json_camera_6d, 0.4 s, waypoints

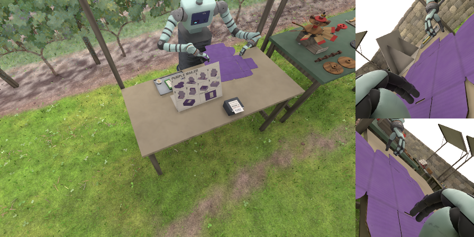R 273 -566 1683, 38 57 72, 88 2 -48, 45, tips 13 11 105, 18 68 105, 3 69 105. L 644 -645 1719, -25 71 66, 69 -35 63, 44, tips 13 -12 105, 17 -69 106, 3 -68 105. Base. Camera 1964, -3 -53 -85
{"right": {"position": [0.273, -0.566, 1.683], "rotation": [0.289, -0.820, 0.494, 0.877, 0.019, -0.480], "gripper": 0.045, "thumb": [0.013, 0.011, 0.105], "index": [0.018, 0.068, 0.105], "middle": [0.003, 0.069, 0.105]}, "left": {"position": [0.644, -0.645, 1.719], "rotation": [-0.684, -0.610, 0.400, 0.687, -0.354, 0.635], "gripper": 0.044, "thumb": [0.013, -0.012, 0.105], "index": [0.017, -0.069, 0.106], "middle": [0.003, -0.068, 0.105]}, "base": [0.000, 0.000, 0.000]}

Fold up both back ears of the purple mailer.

{"right": {"position": [0.275, -0.561, 1.683], "rotation": [0.272, -0.824, 0.496, 0.882, 0.007, -0.472], "gripper": 0.047, "thumb": [0.013, 0.009, 0.105], "index": [0.018, 0.069, 0.105], "middle": [0.003, 0.069, 0.105]}, "left": {"position": [0.644, -0.647, 1.720], "rotation": [-0.679, -0.613, 0.404, 0.692, -0.351, 0.631], "gripper": 0.046, "thumb": [0.013, -0.010, 0.105], "index": [0.018, -0.069, 0.106], "middle": [0.004, -0.069, 0.105]}, "base": [0.000, 0.001, 0.000]}
